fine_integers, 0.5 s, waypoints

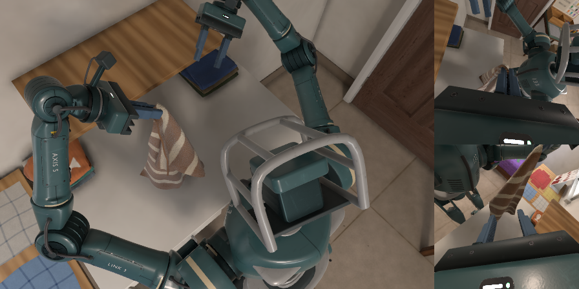R 414 -120 1269, -33 73 -60, 59 66 48, 46. L 350 83 1318, -24 -71 -67, -97 14 20, 3. Base. Camera 2 221 1891, 32 -29 -90, -66 -75 1
41400,-11972,126879,-6000,-23145,-9333,4583,34958,8321,131754,16129,-17096,4926,278,0,0,0

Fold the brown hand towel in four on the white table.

40929,-17132,122970,-8397,-21907,-9535,4583,34687,10566,133622,19198,-15916,6953,0,-1,20,0
